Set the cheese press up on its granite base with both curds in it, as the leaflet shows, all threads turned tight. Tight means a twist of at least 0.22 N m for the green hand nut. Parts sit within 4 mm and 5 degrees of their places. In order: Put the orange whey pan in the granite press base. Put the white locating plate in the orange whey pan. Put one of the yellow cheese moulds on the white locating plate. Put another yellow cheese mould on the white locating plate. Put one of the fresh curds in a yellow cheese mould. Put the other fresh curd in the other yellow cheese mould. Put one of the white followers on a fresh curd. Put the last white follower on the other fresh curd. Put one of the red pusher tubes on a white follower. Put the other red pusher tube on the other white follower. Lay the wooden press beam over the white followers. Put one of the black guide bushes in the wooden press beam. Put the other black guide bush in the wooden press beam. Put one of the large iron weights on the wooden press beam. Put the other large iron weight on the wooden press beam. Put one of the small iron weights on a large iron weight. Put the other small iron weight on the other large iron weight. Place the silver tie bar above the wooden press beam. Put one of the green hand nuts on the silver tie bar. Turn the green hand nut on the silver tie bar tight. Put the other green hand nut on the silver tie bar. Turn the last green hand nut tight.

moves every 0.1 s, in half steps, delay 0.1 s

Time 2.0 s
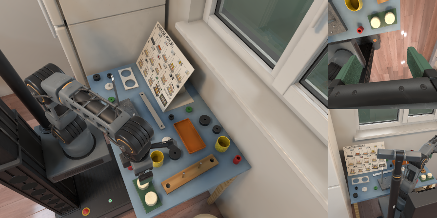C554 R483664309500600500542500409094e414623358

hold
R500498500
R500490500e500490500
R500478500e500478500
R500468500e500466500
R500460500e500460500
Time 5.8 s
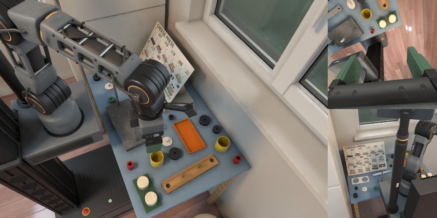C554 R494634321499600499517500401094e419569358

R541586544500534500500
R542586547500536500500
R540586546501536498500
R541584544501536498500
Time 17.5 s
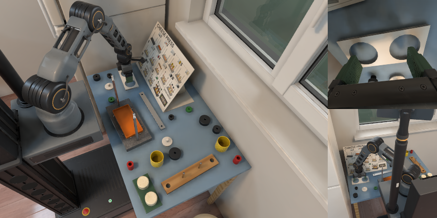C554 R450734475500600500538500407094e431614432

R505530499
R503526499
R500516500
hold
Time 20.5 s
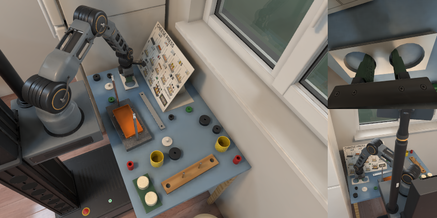C554 R451740475500600500537500407037e433618433

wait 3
R501488498
R506474494
R522464478
R542464459500498500500
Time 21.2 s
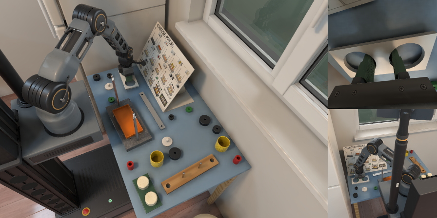C554 R452738474500600500537500407037e432616432

R557468440
R563470430500498500500
R565470422500496500500
R562472420500496500500
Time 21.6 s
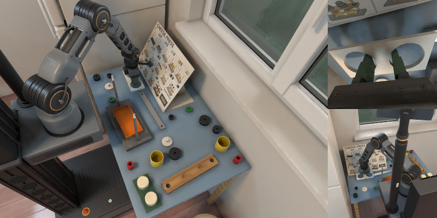C554 R462730463500600500538501408037e439608425

R557474415500496500500
R552476412498496499500
R545478408498496499500
R538478404498496499500
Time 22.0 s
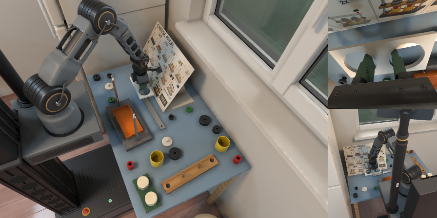C554 R475725445500600501541501409037e446601413

R529480401500496500500
R517484397500496500500
R500488399498496499500
R483492401498496499500
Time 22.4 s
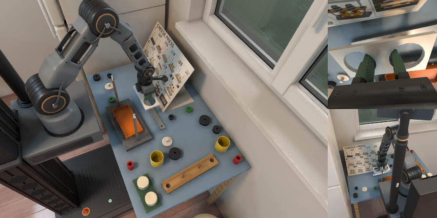C554 R481720421500600501544501410037e451593398

R461498407498496499500
R444504413500496500500
R430508425
R422512439500498500500
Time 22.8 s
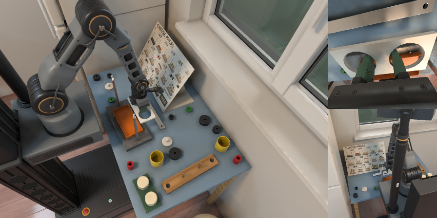C554 R474720404500600501547501412037e450589391

R433514460497498501500
R449514476497498501500
R470510488
R489504496
